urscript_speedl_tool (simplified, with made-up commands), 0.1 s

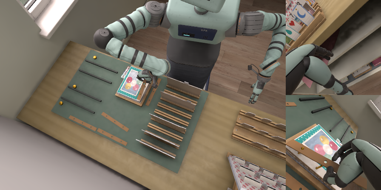R -90 966 471, 1 100 -7, -91 4 42, 8, tips 14 24 91, 15 52 91, 5 37 55. L 521 1111 430, 0 100 1, 26 -1 96, 81, tips 13 10 103, 18 -89 104, 3 -90 105. Base. Camera 1832, -10 92 37, 99 10 0

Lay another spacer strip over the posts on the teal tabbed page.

right: speedl(in_tool([-0.011, 0.002, 0.023, 0.01, 0.33, 0.03]), a=5)
right: rq_move(255)
right: set_thumb([0.000, 0.000, 0.000])
right: set_index([0.000, 0.000, 0.000])
right: set_middle([0.000, 0.000, 0.000])
left: speedl(in_tool([0.000, 0.000, 0.000, 0.00, 0.00, 0.00]), a=5)
left: rq_move(0)
left: set_thumb([0.000, 0.000, 0.000])
left: set_index([0.000, 0.000, 0.000])
left: set_middle([0.000, 0.000, 0.000])
set_base([0.000, 0.000, 0.00])
